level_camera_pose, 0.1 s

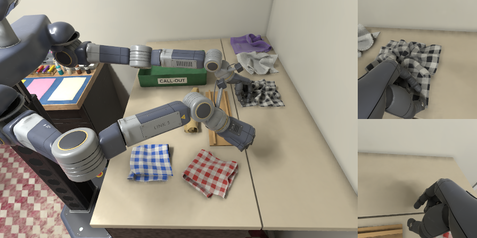R 167 564 481, 18 90 40, 89 3 -46, 11, tips 15 28 124, 15 66 126, 6 44 75, -10 40 67, -21 39 60. L 244 625 734, 19 90 -40, -83 -7 -55, 5, tips 15 -32 124, 15 -60 126, 6 -44 74, -10 -40 66, -21 -39 60. Base. Camera 641, -5 70 72, 100 7 0
R542641370518590540589503454011t500500500i500500500m500500500r500500500l500500500 L561656434519590460417493445005t500500500i500500500m500500500r500500500l500500500 B500500500

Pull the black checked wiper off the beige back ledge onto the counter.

L560658433518590460416493446007i499496501
